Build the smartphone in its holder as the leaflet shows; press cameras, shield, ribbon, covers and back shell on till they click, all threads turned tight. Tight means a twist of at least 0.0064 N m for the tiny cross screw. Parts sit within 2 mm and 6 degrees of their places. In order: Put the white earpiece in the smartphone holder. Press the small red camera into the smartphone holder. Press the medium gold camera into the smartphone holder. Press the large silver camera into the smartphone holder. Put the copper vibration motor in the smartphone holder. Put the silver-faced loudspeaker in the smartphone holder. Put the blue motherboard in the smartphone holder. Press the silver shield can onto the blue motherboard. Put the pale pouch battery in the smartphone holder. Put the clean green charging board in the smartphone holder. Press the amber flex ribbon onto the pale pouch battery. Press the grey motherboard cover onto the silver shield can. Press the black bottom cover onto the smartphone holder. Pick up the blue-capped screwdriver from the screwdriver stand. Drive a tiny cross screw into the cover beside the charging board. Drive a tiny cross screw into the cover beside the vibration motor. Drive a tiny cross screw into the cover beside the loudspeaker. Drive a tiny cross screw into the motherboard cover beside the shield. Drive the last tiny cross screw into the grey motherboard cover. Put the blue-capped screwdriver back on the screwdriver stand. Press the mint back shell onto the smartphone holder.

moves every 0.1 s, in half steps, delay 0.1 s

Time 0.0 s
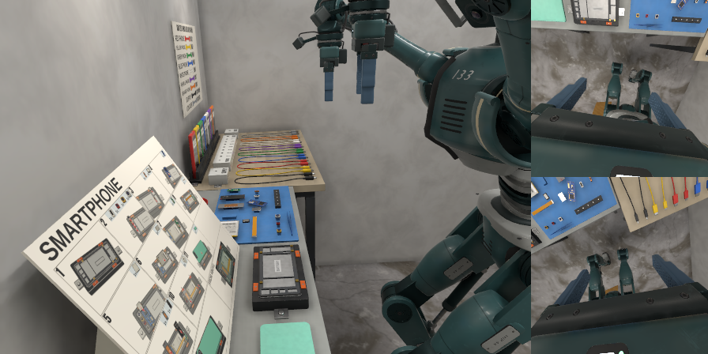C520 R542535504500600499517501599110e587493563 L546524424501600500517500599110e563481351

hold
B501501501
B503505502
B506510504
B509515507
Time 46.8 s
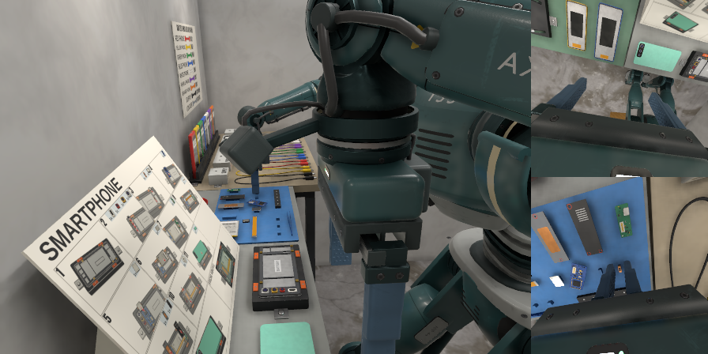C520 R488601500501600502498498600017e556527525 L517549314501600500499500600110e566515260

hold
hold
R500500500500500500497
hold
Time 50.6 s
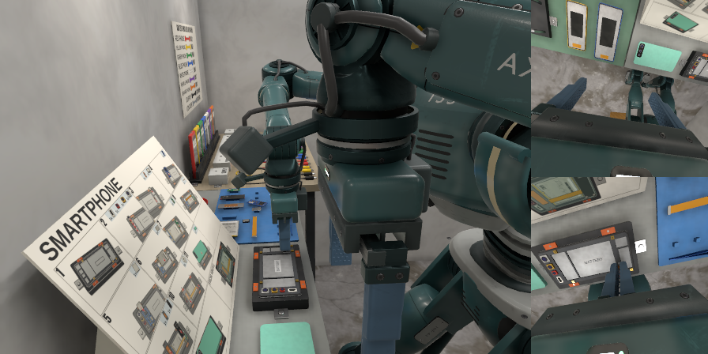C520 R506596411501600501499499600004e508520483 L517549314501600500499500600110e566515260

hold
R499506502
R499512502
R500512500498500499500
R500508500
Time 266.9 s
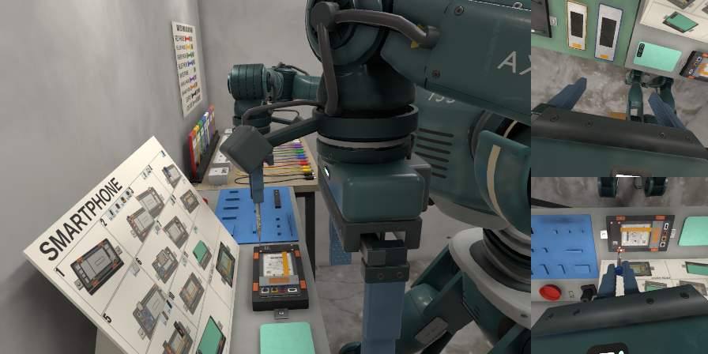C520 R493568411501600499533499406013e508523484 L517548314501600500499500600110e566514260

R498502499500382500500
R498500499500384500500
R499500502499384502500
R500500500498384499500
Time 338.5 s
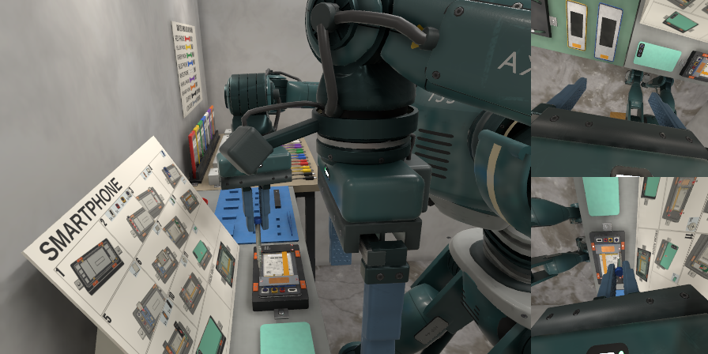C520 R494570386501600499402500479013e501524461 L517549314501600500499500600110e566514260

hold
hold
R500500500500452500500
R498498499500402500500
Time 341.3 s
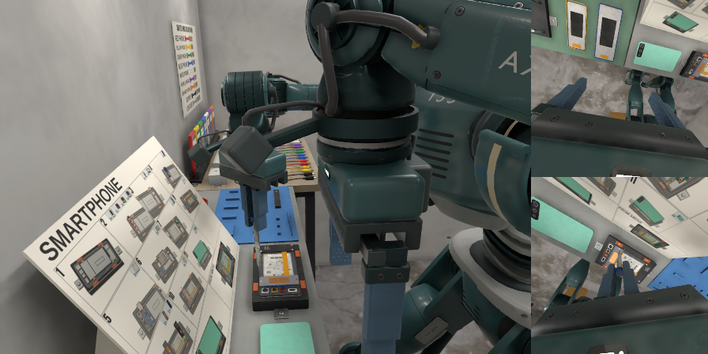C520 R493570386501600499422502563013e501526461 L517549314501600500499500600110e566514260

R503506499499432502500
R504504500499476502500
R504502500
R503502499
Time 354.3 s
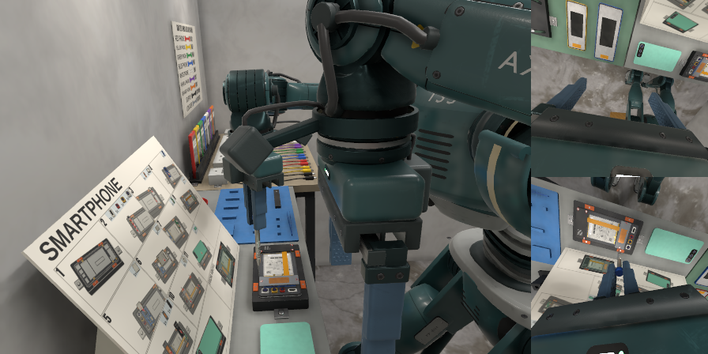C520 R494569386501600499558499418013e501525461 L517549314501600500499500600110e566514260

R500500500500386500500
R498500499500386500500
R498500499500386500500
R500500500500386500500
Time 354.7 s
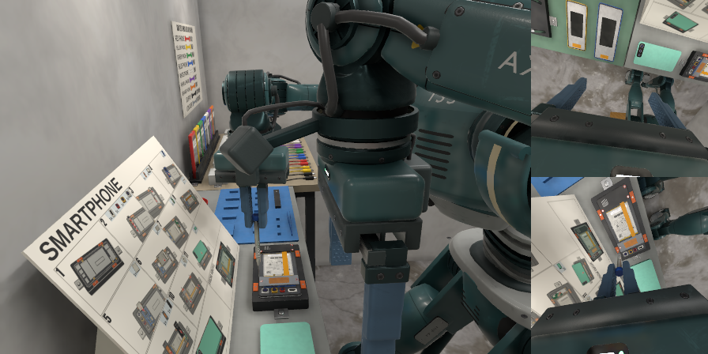C520 R493569386501600499600499492013e501526461 L517549314501600500499500600110e566514260

R499502502500386500500
R497506501500386500500
R497508501500386500500
R500508500500392500500
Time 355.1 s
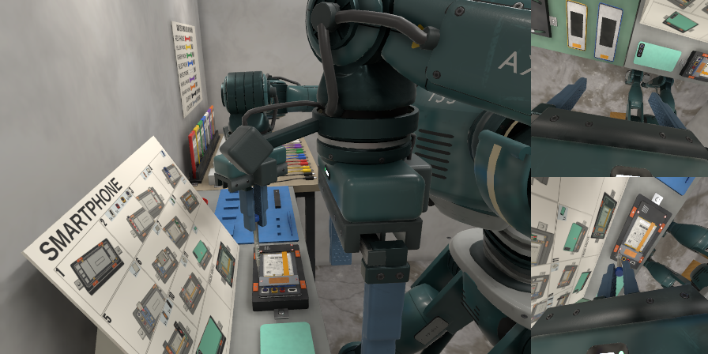C520 R493570386501600499578500563013e501527460 L517549314501600500499500600110e566514260

R503506499500436500500
R504504500500478500500
hold
R502502501
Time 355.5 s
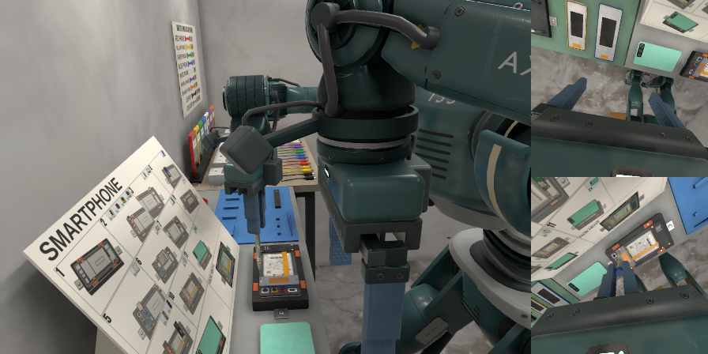C520 R494571386501600500536500593013e501528461 L517549314501600500499500600110e566514260

R502504501
hold
hold
R496498500
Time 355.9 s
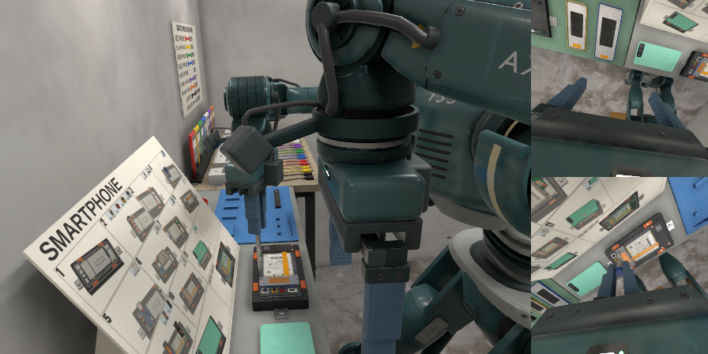C520 R494571386501600499536500593013e501528461 L517549314501600500499500600110e566514260

R494496499
R498498499
R503500499
R504502500
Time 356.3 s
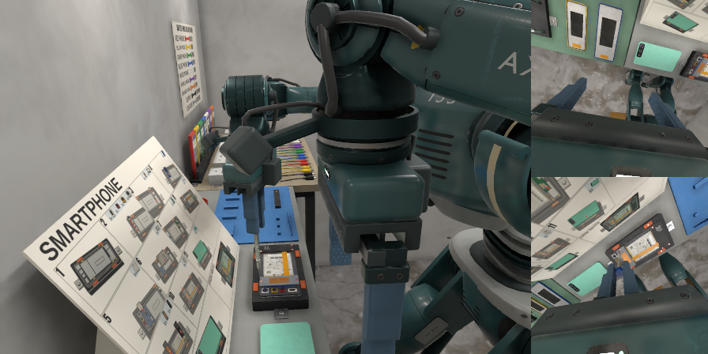C520 R493571386501600500536500593013e501528461 L517549314501600500499500600110e566514260

hold
R500502500
R500504500
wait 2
R497498501
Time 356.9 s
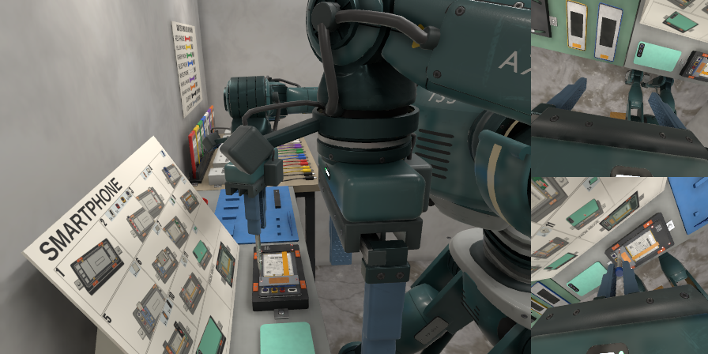C520 R494572386501600500536500593013e501528461 L517549314501600500499500600110e566514260

R495496501
R497498501
R503500499
R503502499
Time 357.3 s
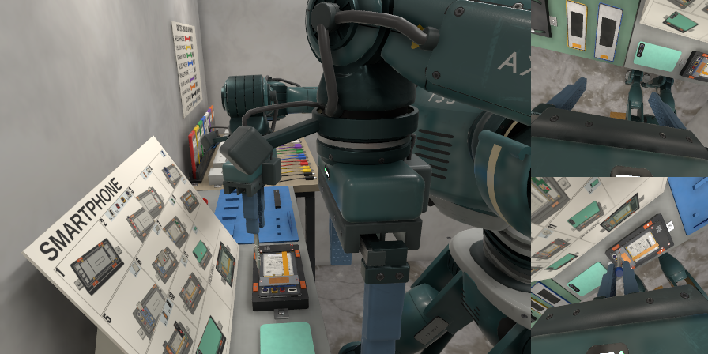C520 R493571387501600500536500593013e501528461 L517549314501600500499500600110e566514260

R503502499
R502504501
R500504500
hold
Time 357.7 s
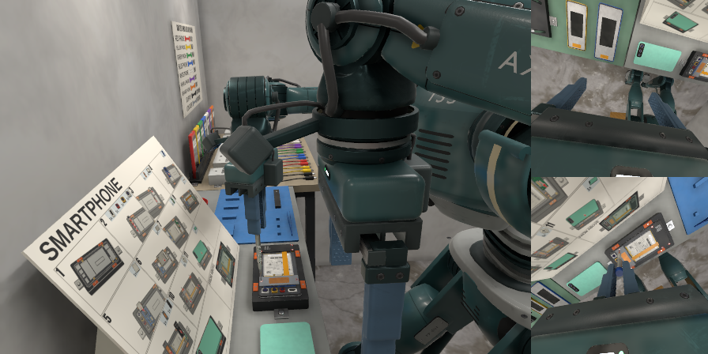C520 R494572386501600499536500593013e501528461 L517549314501600500499500600110e566514260

hold
R500506500
R502508501500506500500
R502510501500544500500
R501510498500582500500
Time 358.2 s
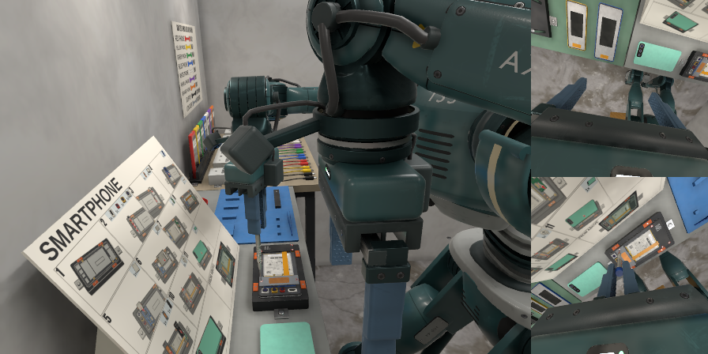C520 R494572386501600499542500591013e501528461 L517549314501600500499500600110e566514260

R501510498501600498500
R500510500499606497500
R500510500498606499500
R500510500500606500500
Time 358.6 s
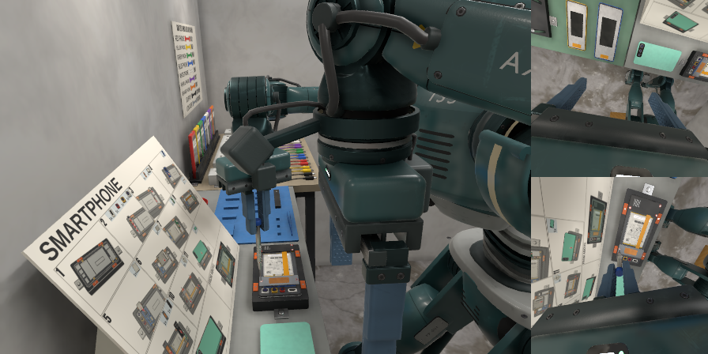C520 R494572386501600499593500538013e501528461 L517549314501600500499500600110e566514260

R500510500501606498500
R500510500501606498500
R502510501501606498500
R502510501500604500500
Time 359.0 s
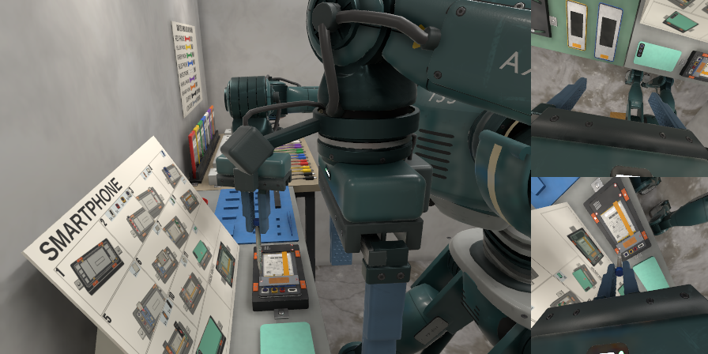C520 R494572386501600499591499459013e501528461 L517549314501600500499500600110e566514260

R499510502501604498500
R499510502501606498500
R500510500501606498500
R502510501501606498500
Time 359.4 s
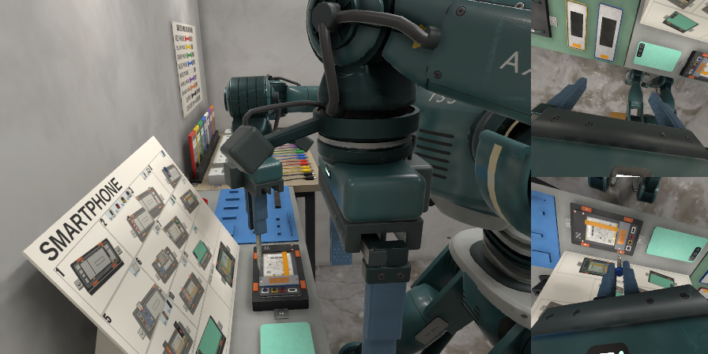C520 R494572386501600499536499407013e501528461 L517549314501600500499500600110e566514260

R502510501501606498500
R502510501501606498500
R500510500501606498500
R499508502501598498500
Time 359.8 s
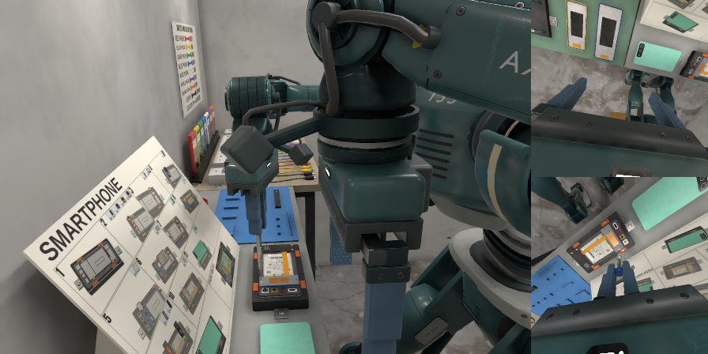C520 R494572386501600499458500409013e501527461 L517549314501600500499500600110e566514260

R499504502500560500500
R500498500500520500500
R500492500
R500486500
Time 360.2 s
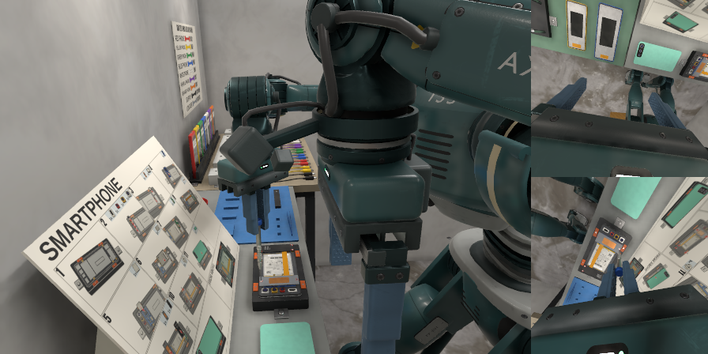C520 R494571386501600499428500430013e501527461 L517549314501600500499500600110e566514260

R500488500
hold
hold
hold
R500494507500496500500
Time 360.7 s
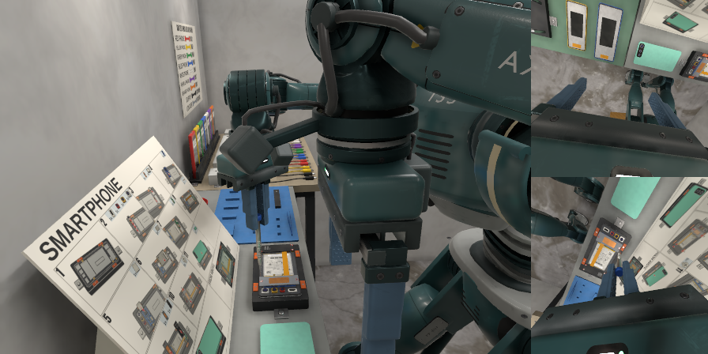C520 R494569386501600499428500430013e501525461 L517549314501600500499500600110e566514260

R501488522501490498500
R504492551501472498500
R507498581500456500500
R510500597500446500500e529490596
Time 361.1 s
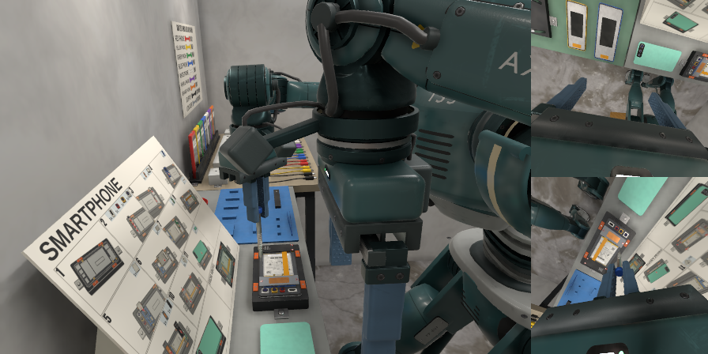C520 R494568392501600500436501423013e502525466 L517549314501600500499500600110e566514260

R509502601500442500500e537484597
R509502601500442500500
R510500604501440498500
R510500604501440498500
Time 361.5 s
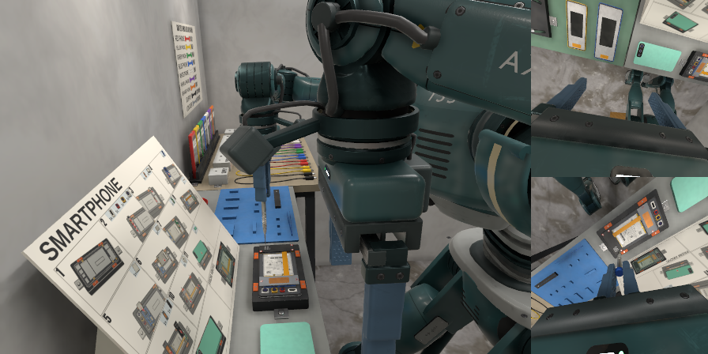C520 R496568414501600499474499403013e510524488 L517549314501600500499500600110e566514260

R509500601500442500500
R508502603500440500500
R509502601503440499500
R509500601503440499500
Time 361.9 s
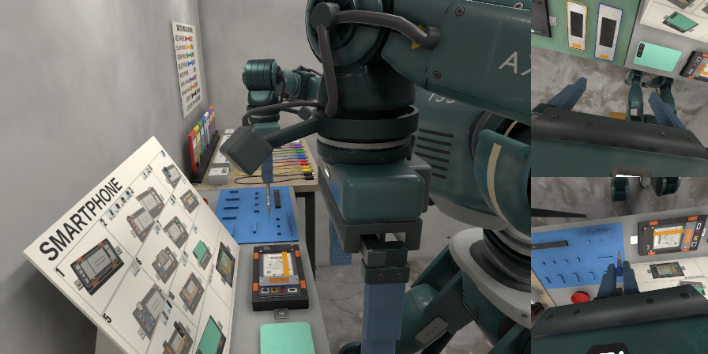C520 R498568437501600499519499402013e525527507 L517549314501600500499500600110e566514260

R509500601500442500500
R509500601500442500500
R509502601500440500500
R509502601500440500500
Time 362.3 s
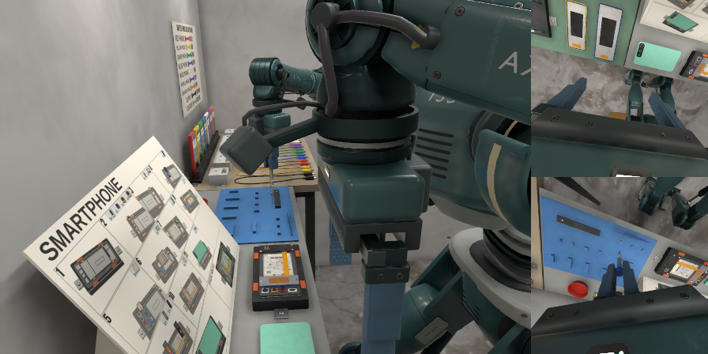C520 R500568460501600499560499420013e543528520 L517549314501600500499500600110e566514260

R509500601500440500500
R509500601501440498500
R509502601500440500500
R507508593500446500500
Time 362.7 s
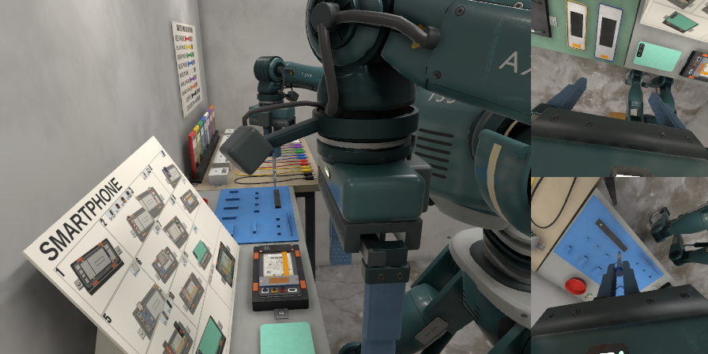C520 R503568483501600499589498455013e562528526 L517549314501600500499500600110e566514260

R506514580502454501500
R503522549502472501500
R501524514500490500500
R498516499
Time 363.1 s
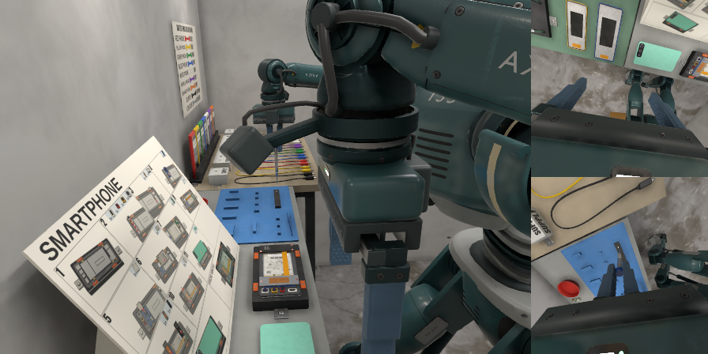C520 R504571500501600499599499486013e573527528 L517549314501600500499500600110e566514260

hold
hold
hold
R498506499
R497512498
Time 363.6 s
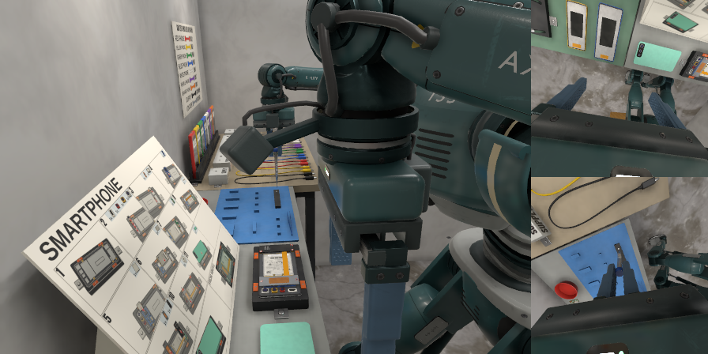C520 R504574500501600500599499487013e573528528 L517549314501600500499500600110e566514260

R497510501
R500506500
R500504500
hold
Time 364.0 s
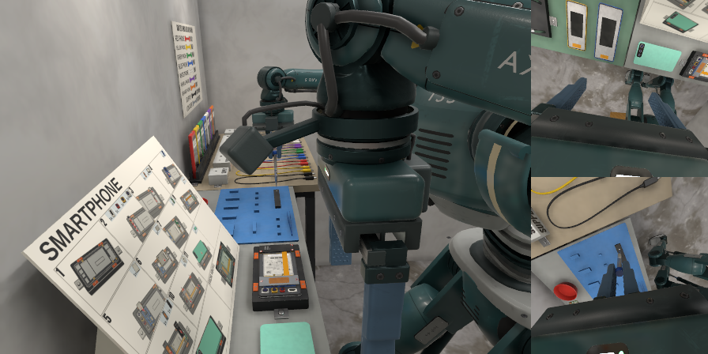C520 R503576500501600499599499487013e573528528 L517549314501600500499500600110e566514260

hold
hold
R500486500
R501472494500494500500
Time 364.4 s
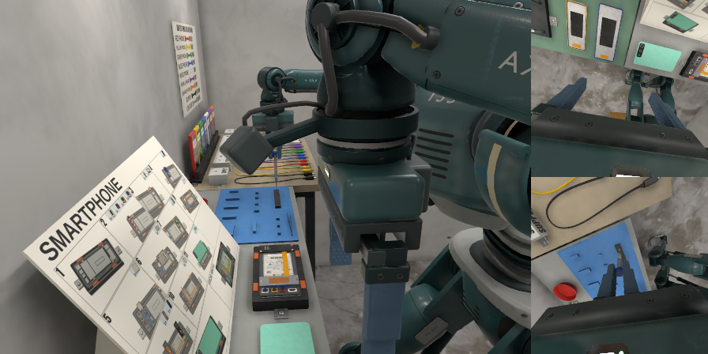C520 R504576500501600499599499487013e573528528 L517549314501600500499500600110e566514260

R502466469500474500500
R502468438500450500500
R504480416500432500500
R505492403500422500500
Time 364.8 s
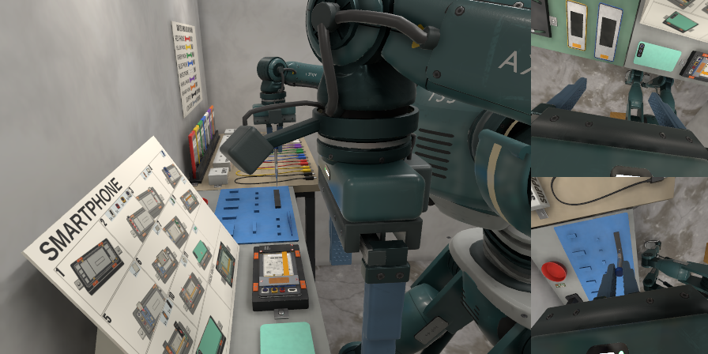C520 R504569490501600500599499514013e569528527 L517549314501600500499500600110e566514260

R505500398500418500500e434502486
R505502398500418500500e427500482
R504500395498418499500e418502474
R506500396498418499500e412504464
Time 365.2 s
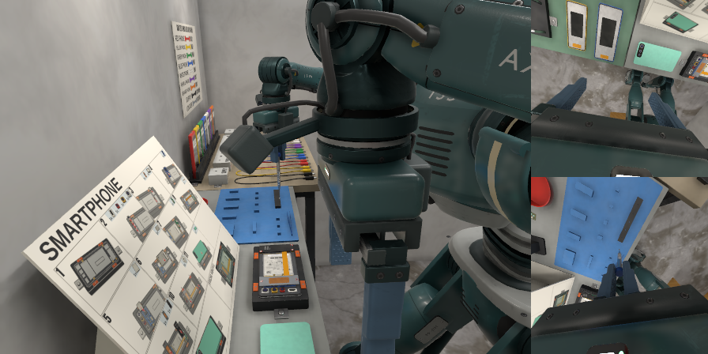C520 R505568470501600500577499564013e555529524 L517549314501600500499500600110e566514260

R505500398498418499500e413500459
R504500400500420500500e411502449
R505500398500420500500
R503500397498418499500
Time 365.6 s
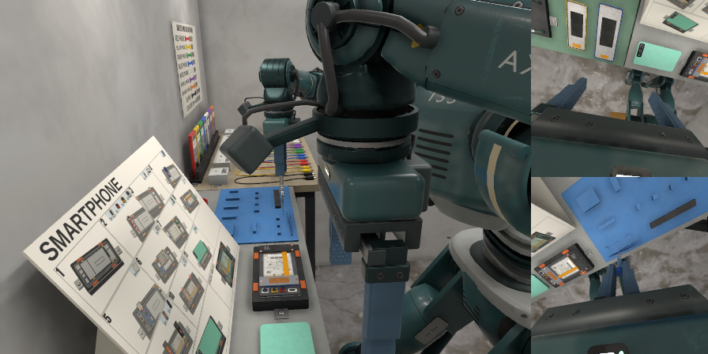C520 R506568444501600501516499599013e534529515 L517549314501600500499500600110e566514260

R503500397498418499500e421486425 Le500500500
R504500400497420501500e432474422
R505498398497418501500
R505500398498418499500
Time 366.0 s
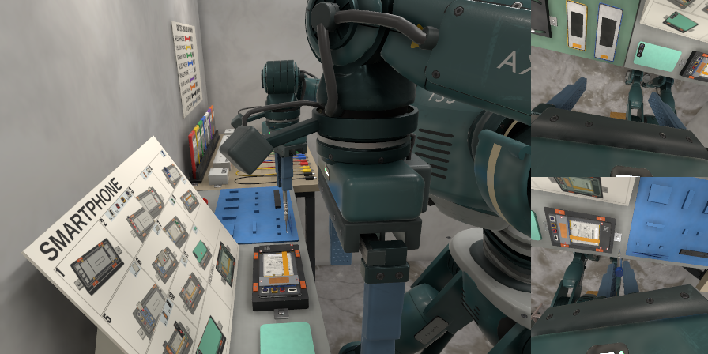C520 R507568424501600500462500592013e516527497 L517549314501600500499500600110e566514260

R503500397500418500500
R503500397499418502500
R504500400497420501500
R504502407498426499500
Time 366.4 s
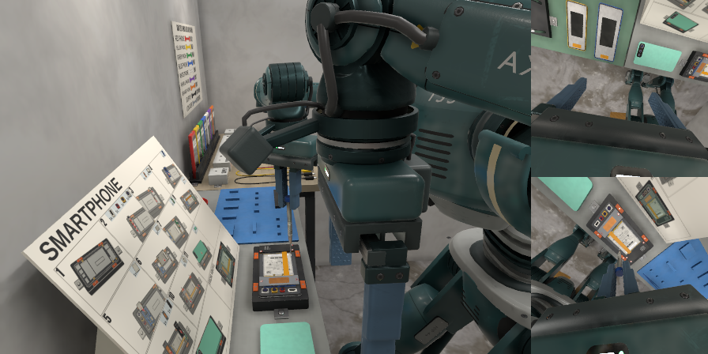C520 R508568401501600500415501552013e504527475 L517549314501600500499500600110e566514260

R503506437500448500500
R502510466499472502500
R503508488497488501500
R504506498
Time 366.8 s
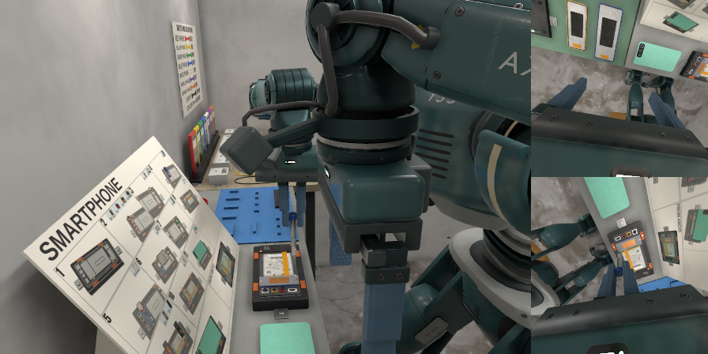C520 R509570386501600500401501512013e501527460 L517549314501600500499500600110e566514260

R504504500
hold
hold
hold
R497498501
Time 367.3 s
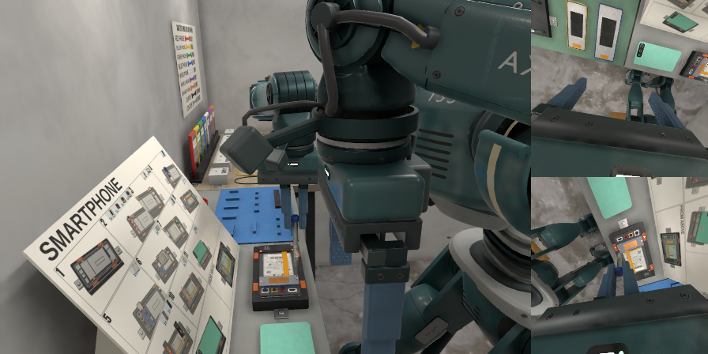C520 R510570386501600499401501512013e501528460 L517549314501600500499500600110e566514260

R496496502
R499498502
R503502499
R503504499
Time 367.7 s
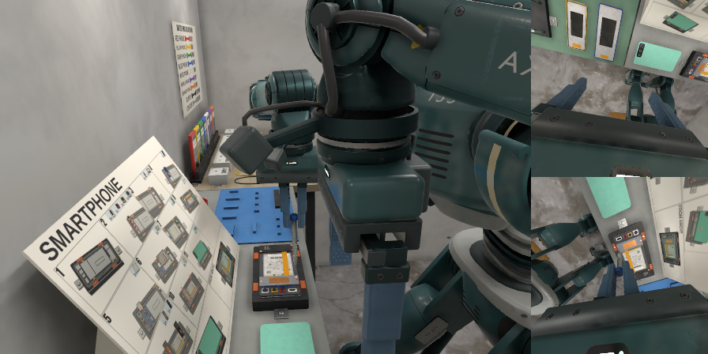C520 R509570386501600499401501512013e501528461 L517549314501600500499500600110e566514260

R503504499
hold
R500502500
R500502500
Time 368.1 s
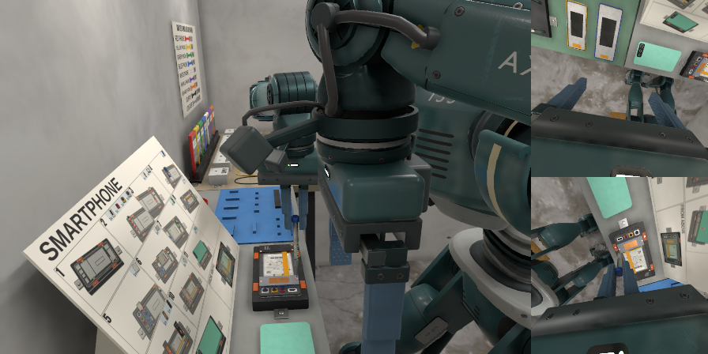C520 R510571386501600499401501512013e501528460 L517549314501600500499500600110e566514260

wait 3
R500502500
hold
hold
R500504500
R502508501500508500500
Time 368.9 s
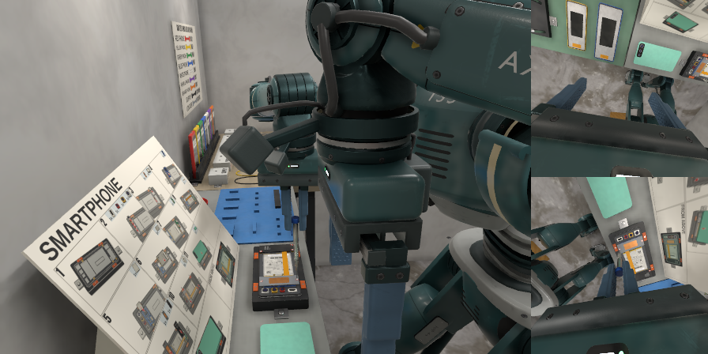C520 R510571386501600499401501512013e501528460 L517549314501600500499500600110e566514260

R501508503500550500500
R501508503501594498500
R501508503501612498500
R502508501503616499500
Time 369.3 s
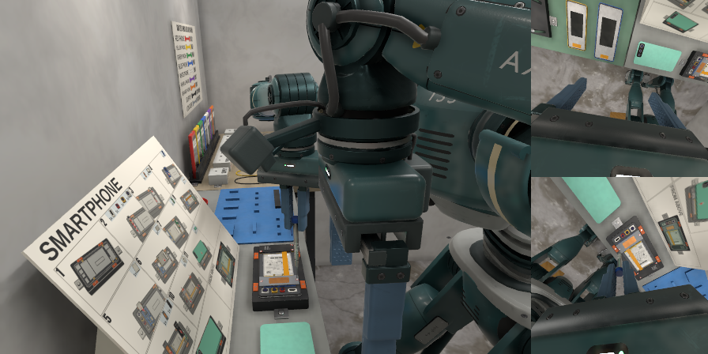C520 R510571386501600499412501547013e501528461 L517549314501600500499500600110e566514260

R502508501503618499500
R500508500501618498500
R499508502500618500500e501492503
R501508503500616500500e501492503
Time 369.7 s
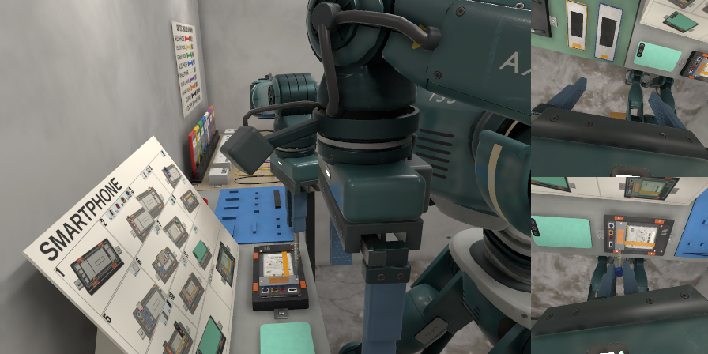C520 R510571386501600500480501598013e501527461 L517549314501600500499500600110e566514260

R502508501500616500500e501494503
R500508500501616498500e500496500
R500508500501618498500e500498500
R500508500501616498500e501492498
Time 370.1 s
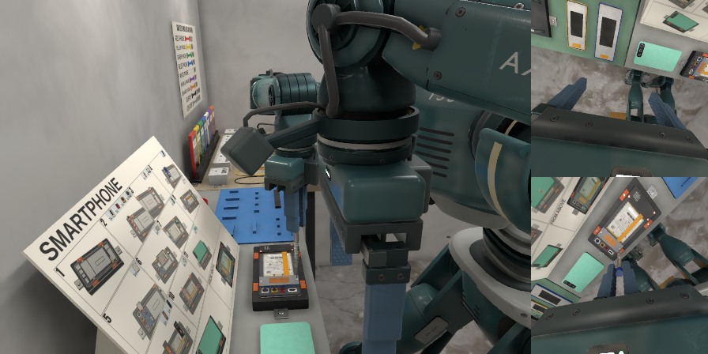C520 R510571386501600499563500578013e501525461 L517549314501600500499500600110e566514260

R502508501500616500500e501492503
R502508501500616500500
R502508501501616498500
R499508502501616498500
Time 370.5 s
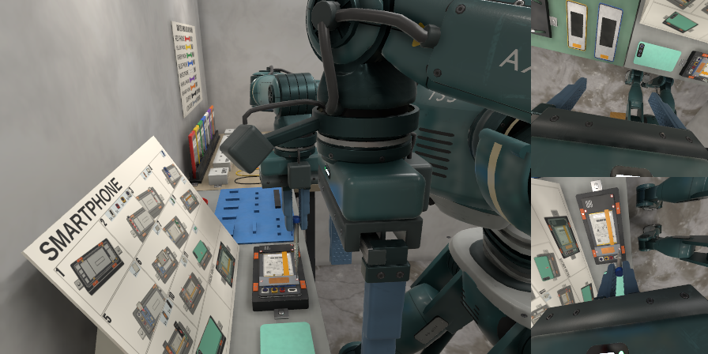C520 R510571386501600499600499500013e501523462 L517548314501600500499500600110e566514260

R499508502501618498500
R500508500503616499500
R502508501503618499500
R502508501500616500500
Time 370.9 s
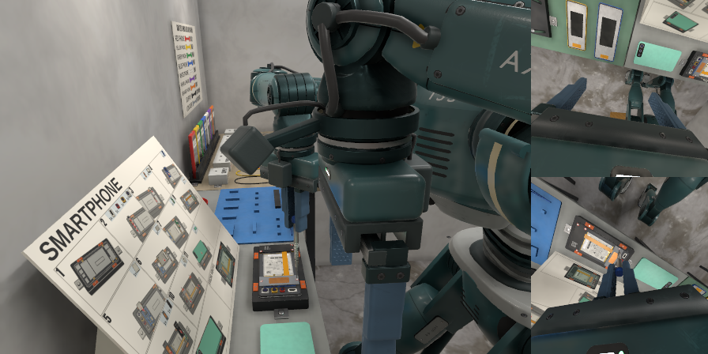C520 R510571386501600499571498430013e501521462 L517549314501600500499500600110e566514260

R501508503500616500500
R500508500501616498500
R500508500501618498500
R502508501501616498500
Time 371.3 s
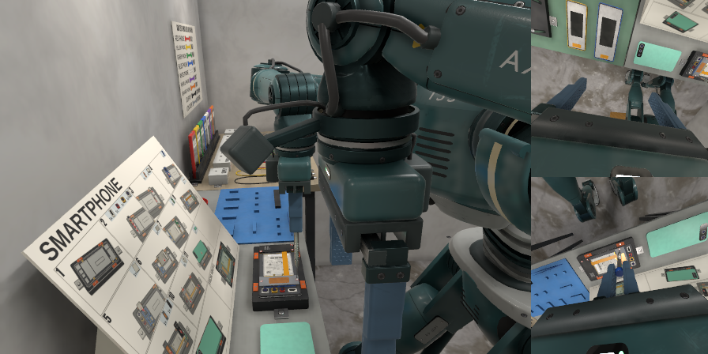C520 R510571386501600499480499402013e502519462 L517549314501600500499500600110e566514260

R502508501501616498500
R502506501501610498500
R500502500501568498500
R500496500
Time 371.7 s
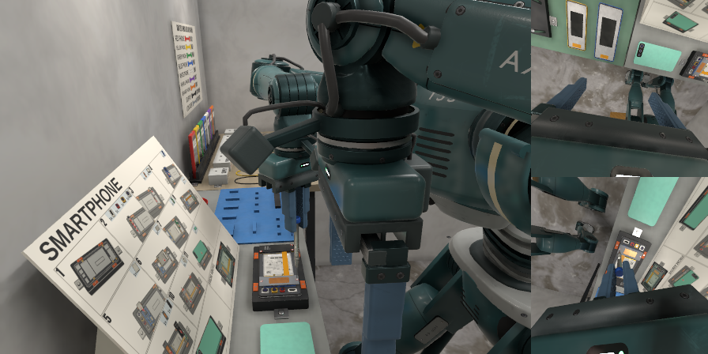C520 R510571386501600499413500451013e502516462 L517549314501600500499500600110e566514260

R500490500
R500484500
hold
R500496500
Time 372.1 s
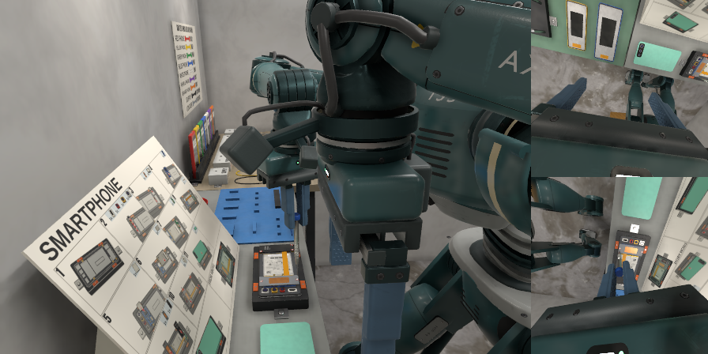C520 R510569386502600500408501460013e502515462 L517549314501600500499500600110e566514260

hold
hold
R498500499500452500500
R498500499500402500500
R500500500500384500500
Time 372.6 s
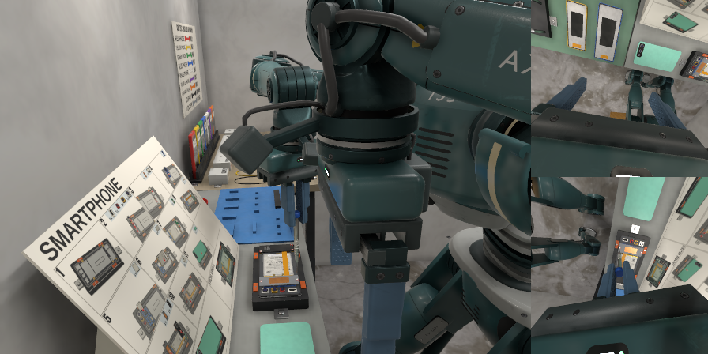C520 R510569386501600500410501456013e502515462 L517549314501600500499500600110e566514260

R500502500499384502500
R500500500499384502500
R499500502500386500500
R500500500500384500500
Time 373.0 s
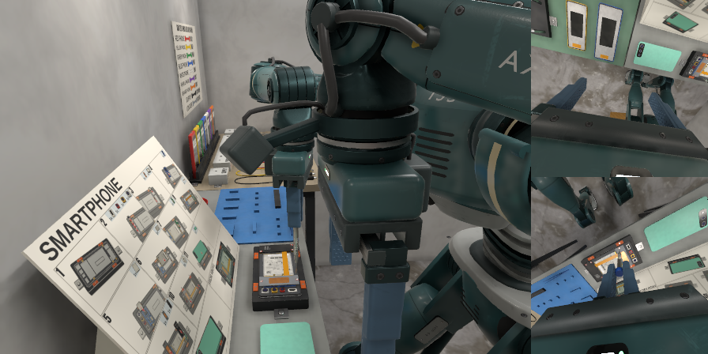C520 R510569386501600499488500401013e502518462 L517549314501600500499500600110e566514260

R498500499500382500500
R500500500500382500500
R500500500500386500500
R500500500500384500500
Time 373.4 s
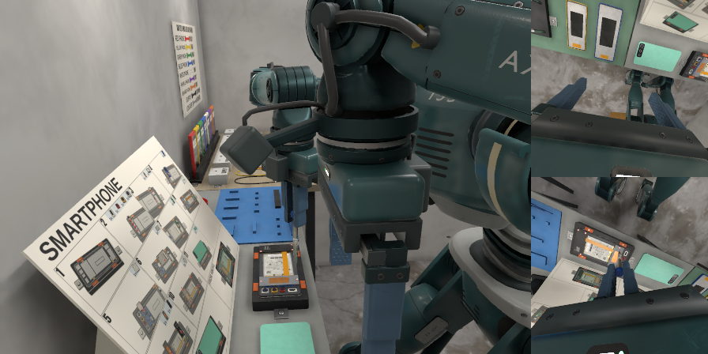C520 R510569386501600500569499428013e501521461 L517549314501600500499500600110e566514260

R500500500500382500500
R498500499500384500500
R498500499500384500500
R500500500500384500500
